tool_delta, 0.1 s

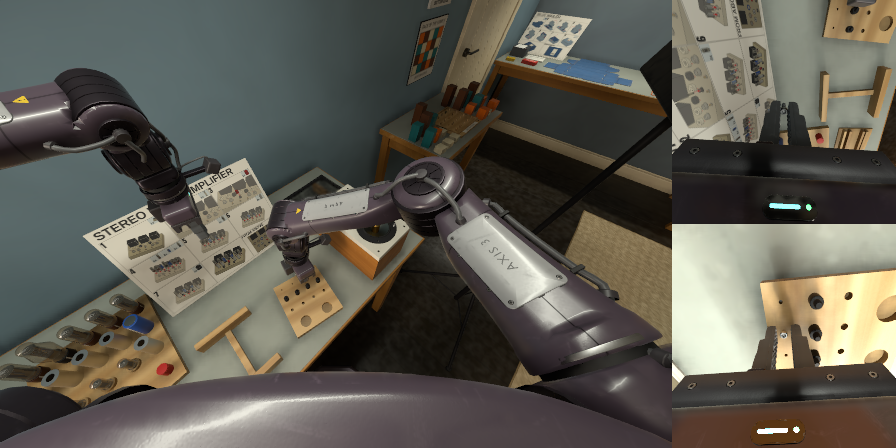R -104 654 303, 0 100 0, 55 0 -84, 16. L -307 417 302, 0 100 0, 55 0 -84, 8. Base. Head 0 52. Camera 1508, 0 79 61, 100 0 0

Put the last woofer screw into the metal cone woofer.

R500499500500500500484 L500500500500500500492 B500500500 E499500
